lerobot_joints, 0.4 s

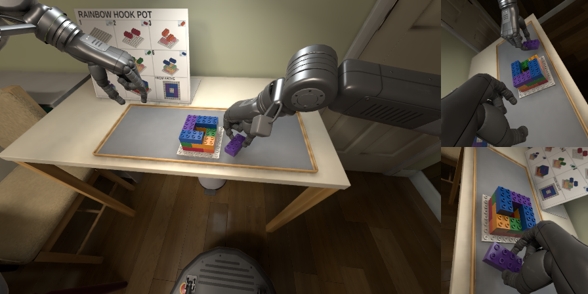R joints 112 34 -85 114 85 -63 26, 468 -1 882, 0 -1 -100, 53 85 -1, 15, tips 15 25 124, 16 66 125, 7 43 69, -9 40 61, -21 40 56. L joints 119 62 -80 90 124 -87 -43, 500 276 975, 0 -1 -100, -20 98 -1, 25, tips 14 -20 124, 15 -75 125, 6 -44 74, -10 -40 66, -22 -39 59. Torso joints 137. Base. Head 6 39. Camera 196 10 1200, 60 8 -79, 11 -99 -3
{"right_j1.pos": 112.5, "right_j2.pos": 34.1, "right_j3.pos": -85.1, "right_j4.pos": 114.4, "right_j5.pos": 84.7, "right_j6.pos": -62.6, "right_j7.pos": 26.3, "right_grip.pos": 16, "right_thumb_x.pos": 15.4, "right_thumb_y.pos": 24.9, "right_thumb_z.pos": 124.1, "right_index_x.pos": 15.6, "right_index_y.pos": 66.1, "right_index_z.pos": 125.1, "right_middle_x.pos": 6.5, "right_middle_y.pos": 43.5, "right_middle_z.pos": 69.1, "right_ring_x.pos": -9.5, "right_ring_y.pos": 39.8, "right_ring_z.pos": 61.0, "right_little_x.pos": -20.7, "right_little_y.pos": 39.8, "right_little_z.pos": 55.6, "left_j1.pos": 118.7, "left_j2.pos": 62.1, "left_j3.pos": -79.7, "left_j4.pos": 90.1, "left_j5.pos": 124.3, "left_j6.pos": -86.6, "left_j7.pos": -43.3, "left_grip.pos": 26, "left_thumb_x.pos": 14.4, "left_thumb_y.pos": -19.6, "left_thumb_z.pos": 124.1, "left_index_x.pos": 15.5, "left_index_y.pos": -74.8, "left_index_z.pos": 125.2, "left_middle_x.pos": 6.3, "left_middle_y.pos": -43.6, "left_middle_z.pos": 74.3, "left_ring_x.pos": -9.5, "left_ring_y.pos": -39.9, "left_ring_z.pos": 65.5, "left_little_x.pos": -21.7, "left_little_y.pos": -39.1, "left_little_z.pos": 59.1, "t1.pos": 136.5, "forward.pos": 0.0, "left.pos": 0.0, "turn_left.pos": 0.0, "pan.pos": 6.2, "tilt.pos": 38.9}

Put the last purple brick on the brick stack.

{"right_j1.pos": 112.2, "right_j2.pos": 21.7, "right_j3.pos": -78.4, "right_j4.pos": 93.8, "right_j5.pos": 104.8, "right_j6.pos": -67.4, "right_j7.pos": -9.9, "right_grip.pos": 0, "right_thumb_x.pos": 17.1, "right_thumb_y.pos": 40.4, "right_thumb_z.pos": 120.2, "right_index_x.pos": 17.6, "right_index_y.pos": 50.9, "right_index_z.pos": 120.9, "right_middle_x.pos": 6.6, "right_middle_y.pos": 43.5, "right_middle_z.pos": 65.3, "right_ring_x.pos": -9.5, "right_ring_y.pos": 40.9, "right_ring_z.pos": 57.2, "right_little_x.pos": -20.8, "right_little_y.pos": 40.1, "right_little_z.pos": 52.9, "left_j1.pos": 117.5, "left_j2.pos": 66.4, "left_j3.pos": -79.0, "left_j4.pos": 90.1, "left_j5.pos": 123.1, "left_j6.pos": -87.7, "left_j7.pos": -44.7, "left_grip.pos": 26, "left_thumb_x.pos": 14.6, "left_thumb_y.pos": -19.5, "left_thumb_z.pos": 124.1, "left_index_x.pos": 15.4, "left_index_y.pos": -75.1, "left_index_z.pos": 125.1, "left_middle_x.pos": 6.1, "left_middle_y.pos": -43.7, "left_middle_z.pos": 73.7, "left_ring_x.pos": -9.6, "left_ring_y.pos": -40.3, "left_ring_z.pos": 64.7, "left_little_x.pos": -21.5, "left_little_y.pos": -39.1, "left_little_z.pos": 58.4, "t1.pos": 135.9, "forward.pos": 0.2, "left.pos": 0.0, "turn_left.pos": 0.0, "pan.pos": 6.3, "tilt.pos": 38.8}
